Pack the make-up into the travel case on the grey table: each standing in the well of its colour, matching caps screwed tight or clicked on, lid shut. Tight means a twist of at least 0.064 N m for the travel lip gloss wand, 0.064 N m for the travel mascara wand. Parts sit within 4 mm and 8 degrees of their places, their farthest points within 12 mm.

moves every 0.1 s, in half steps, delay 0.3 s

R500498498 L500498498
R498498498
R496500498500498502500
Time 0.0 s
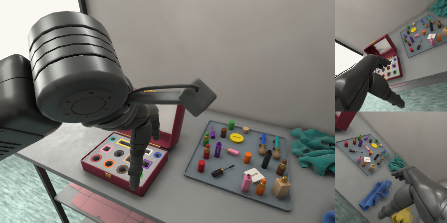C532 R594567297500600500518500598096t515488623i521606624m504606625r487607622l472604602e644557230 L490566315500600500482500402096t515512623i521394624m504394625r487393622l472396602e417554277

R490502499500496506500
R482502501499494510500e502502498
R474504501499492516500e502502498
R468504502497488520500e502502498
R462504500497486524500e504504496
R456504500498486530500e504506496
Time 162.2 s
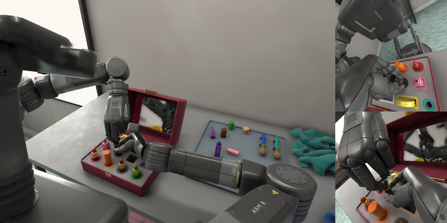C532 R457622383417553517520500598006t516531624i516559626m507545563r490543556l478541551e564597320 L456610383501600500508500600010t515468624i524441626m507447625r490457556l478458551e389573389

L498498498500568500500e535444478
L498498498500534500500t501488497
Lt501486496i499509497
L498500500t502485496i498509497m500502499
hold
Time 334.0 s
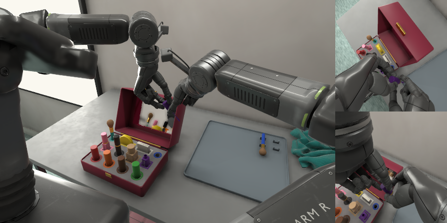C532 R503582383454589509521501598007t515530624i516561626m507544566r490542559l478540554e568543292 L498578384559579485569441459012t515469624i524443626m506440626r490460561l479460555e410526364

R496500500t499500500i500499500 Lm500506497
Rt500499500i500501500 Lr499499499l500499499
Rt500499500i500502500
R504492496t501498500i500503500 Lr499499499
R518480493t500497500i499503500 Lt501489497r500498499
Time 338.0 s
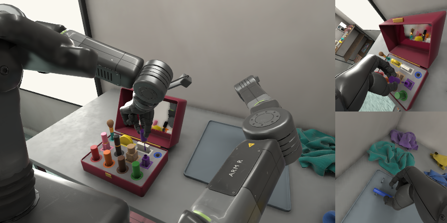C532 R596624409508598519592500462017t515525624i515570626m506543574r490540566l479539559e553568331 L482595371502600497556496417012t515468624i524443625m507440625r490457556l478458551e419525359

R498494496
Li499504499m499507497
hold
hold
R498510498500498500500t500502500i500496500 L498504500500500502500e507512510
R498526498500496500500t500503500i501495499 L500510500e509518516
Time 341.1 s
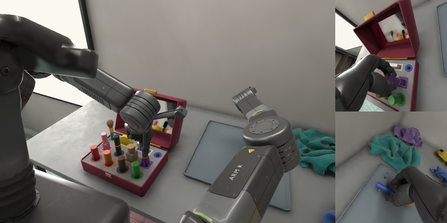C532 R596635409508598519593500463005t515533625i515561626m506544574r490540566l478539560e554573332 L482612371498600496513496401011t515468624i524443625m505441625r490457556l478458551e417537371

Rt501512496i502490496m500500497r500500497l500500497 L498500496500610500500
Rt501516494i502486494l501500497 L498500498500606498500e413554529
Rm500500497r500500497 L496500498500600498500
Rt501515495i502485495m500500497r500500497l501501498 L496500498500594498500
Rm500500497l501501498 L498500498498590498500t499486496
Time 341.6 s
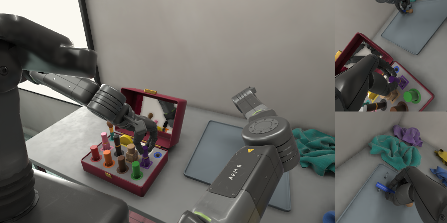C532 R596635409508598519593500463001t515535625i516558626m506544572r490540564l478539558e554573332 L482612370495600499425496434011t515468624i524443625m505441625r490457556l478458551e394544380

Rm500500497r500500497l500500498 L498500500498588500500e485582527
Rm500500497r500500497l500500498 L498500500500592500500e510612532
L496500500500598500500e530614529
Rm500500497r500501497l500501498 L496500498498604500500
L498500498498610500500
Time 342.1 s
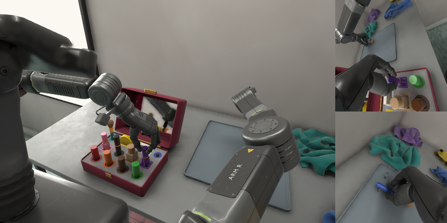C532 R596635409508598519593500463001t515535624i516558626m507544568r490540560l479540555e554573332 L482612370496600503401496512011t515468624i524443625m505441625r490457556l478458551e383560385

Rm500500497l500501498 L498500498498612500500e580532504
L498500498500612500500
Rt502515495m500501498r500501499l500501499 L498500498500610502500
L498500498500612502500e595488485
L498500498500610502500e587452479
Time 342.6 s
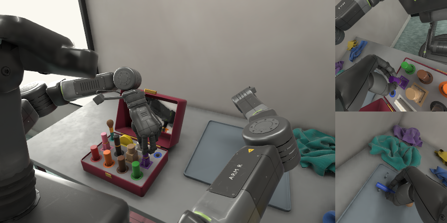C532 R596635409508598519593500463001t515535624i516558626m507544564r490541557l478541552e554573331 L481612370500600504451497587011t515468624i524443625m505440625r490457556l478458551e395579390

Rr499502499 L496500500500612502500e581430472
L498500500500610502500e574418462
L498500500502608502500e566424459
L498500500502598500500e552440463
L498500500500582502500e536454468
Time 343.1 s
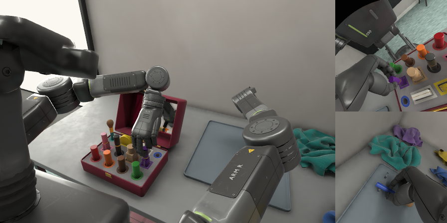C532 R596635409508598519593500463001t515535625i516558626m507545563r490543556l478542551e554573331 L481612370504600502546497589011t515468624i524443625m505441625r490457556l478458551e417572386

L496498500500548502500
L496498498502518502500
hold
hold
L498498498t499489497i499504499m500506498
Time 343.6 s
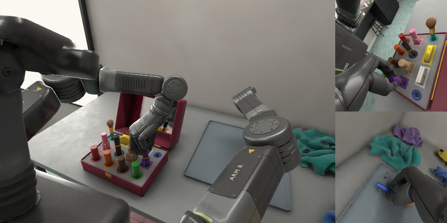C532 R596635409508598519593500463001t515535625i516558626m507545563r490543555l478542551e554573332 L481612371504600499591497542011t515468624i524443625m505440625r490457556l478458551e428558378

Lt500496499i500501499m500502499
Lt500501500i500499500m500499500
L498498498500496500500t500501500i500499500m500499500
L498498498500472500500t500502500i500498500m500498500
L498498498500444500500t500502500i500498500m500498500
L496498500500420500500t500505500i500493500m500494500r500501501l500501501e471504516
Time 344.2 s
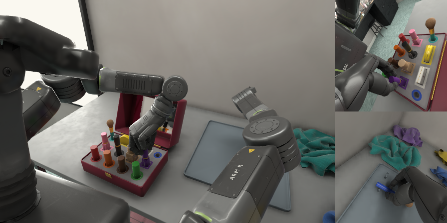C532 R596635409508598519593500463001t515535625i516558626m507545563r490543555l478542551e554573332 L481612370504600500591497542014t515469625i524442625m505439626r490457556l478458551e428558378

L498496498500406500500t500504500i500492500r500500503l500500503
L498496498500398500500t500502500m501496500r500501504l500502505
L498498498498398500500r500503504l500501503
L498498498498398500500r500502505l501502504e419534530
L498498498500398500500r500500504
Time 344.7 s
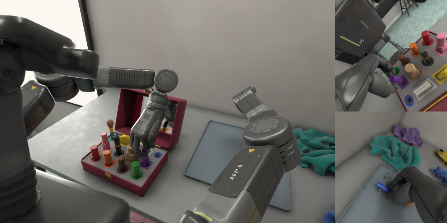C532 R596635409508598519593500463001t515535625i516558626m507545563r490543555l478542551e554573331 L481612370503600502550497586026t515474625i524434625m505433626r490457558l478459553e422558381

L498498498500398500500r500500504l501501503
L498496498500398500500
L498498498498398498500l500500501e416474494
L498498498500398498500r500500501
L498498498500396498500e438430469
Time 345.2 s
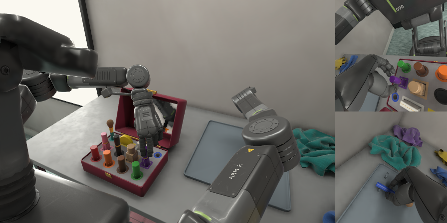C532 R596635409508598519593500463001t515535625i516558626m507545563r490543555l478542551e554573332 L482612370500600503462497592027t515474625i524433625m506432626r490460565l479461559e402562387

L498496498500398498500
L498496500500404498500e487388439
L502498498500410498500
L502498496500412498500e562352383
L502498496498414498500e604348338
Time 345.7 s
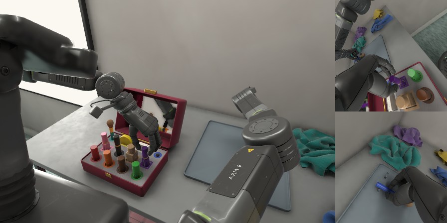C532 R596635409508598519593500463001t515535625i516558626m507545563r490543555l478542551e554573331 L481612370498600502404498527027t515474625i524433625m506432626r490460566l478461559e384547381

L498496498500420498500e619378328
L496496502500438500500e575442396
L496496502500456498500e532484460
L498498504500466498500e514500491
L500498500500468498500e512500495
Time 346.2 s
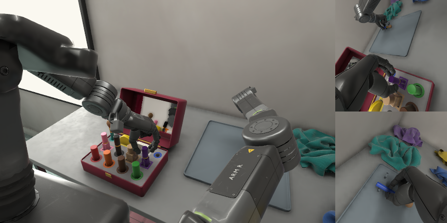C532 R597635409508598519593500463001t516535625i516558626m507545563r490543555l478542551e554573332 L482612370498600501411499455027t515474625i524433625m506432626r490460566l478461559e402512348

L500498496500468500500e512502499
L498496496502468500500e510502503
L498498498500448500500e515510515
L498500500500422498500e528522531
L498500500500412498500e536530540
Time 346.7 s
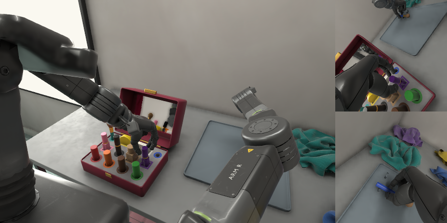C532 R596635409508598519593500463001t515535625i516558626m507545563r490543555l478542551e554573332 L482612370499600500428499430027t515474625i524433625m506432626r490460566l478461559e407510342

L498498498502420500500e540532542
L498496498502446500500e530526531
L496498498500476500500
L496498500500494500500
hold
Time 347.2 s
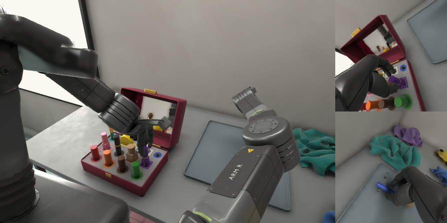C532 R596635409508598519593500463001t516535625i516558626m507545563r490543555l478542551e554573332 L482612370500600500484500401027t515474625i524433625m506432626r490460566l478461559e413515348

hold
L498500498t500495500i500504500m500505500e501506510
Lt500494500i500505500m500506500e499510516
Lt500494500i500505500m500506500
Lt500494500i500505500m500506500
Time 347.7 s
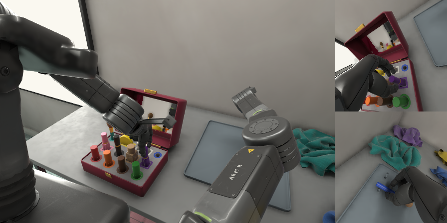C532 R596635409508598519593500463001t516535625i516558626m507545563r490543555l478542551e554573332 L482612370500600500490500400026t515474625i524433625m506432626r490460566l478461559e415516350

Lt500497500i500505500m500506500
Lt500500499i500505500m500501499
Lt500500499i500506500
L498500500500504500500t501492498i499501499m500504498
L498500498500528500500t501486497i499502498m500507498r500500498l500499499e466524546
